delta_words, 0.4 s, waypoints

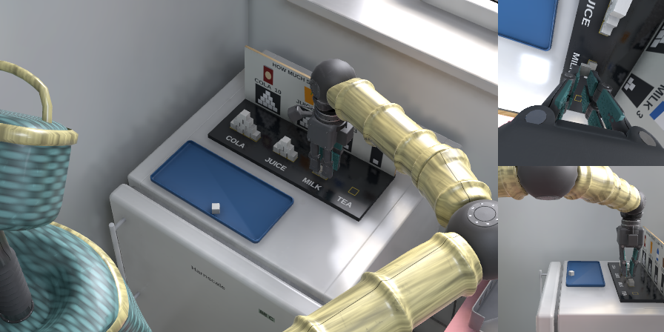R 154 1312 1132, 0 100 -1, 58 1 82, 16. Base. Camera 2236, 0 76 65, 100 0 0

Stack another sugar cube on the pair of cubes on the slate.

R right 13 down 3 away 8 cw 1 close 2 B500500500
